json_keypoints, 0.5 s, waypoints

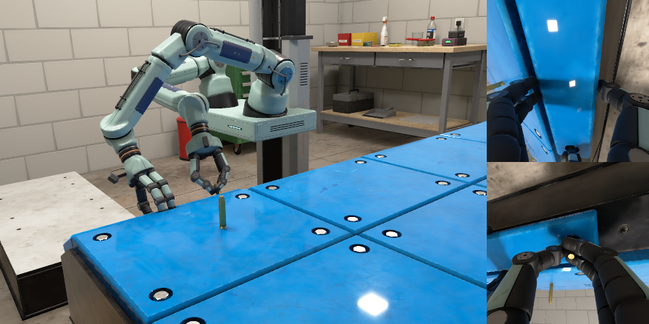R 471 419 40, 13 57 -81, -95 30 6, 0, tips 0 -9 175, 15 -2 171, -15 6 175. L 665 433 14, -10 62 -78, -1 -78 -62, 102, tips 0 62 176, 15 -64 178, -15 -61 178. Camera 1139 1493 483, -56 -78 -28, -80 59 -3
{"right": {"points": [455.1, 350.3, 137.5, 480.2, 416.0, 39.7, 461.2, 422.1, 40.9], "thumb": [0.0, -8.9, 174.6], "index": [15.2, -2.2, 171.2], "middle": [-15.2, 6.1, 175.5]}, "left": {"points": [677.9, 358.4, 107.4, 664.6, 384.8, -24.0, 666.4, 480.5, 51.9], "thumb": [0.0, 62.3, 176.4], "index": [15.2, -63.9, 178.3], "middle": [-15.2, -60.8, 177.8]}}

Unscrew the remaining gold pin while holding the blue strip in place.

{"right": {"points": [449.8, 351.5, 139.6, 472.6, 423.7, 45.9, 455.6, 416.3, 38.2], "thumb": [0.0, 16.3, 160.5], "index": [15.2, -9.2, 168.1], "middle": [-15.2, -10.9, 166.3]}, "left": {"points": [677.6, 361.8, 106.5, 664.8, 393.8, -20.4, 666.2, 478.1, 46.2], "thumb": [0.0, 53.0, 176.6], "index": [15.2, -58.9, 179.2], "middle": [-15.2, -55.4, 178.2]}}
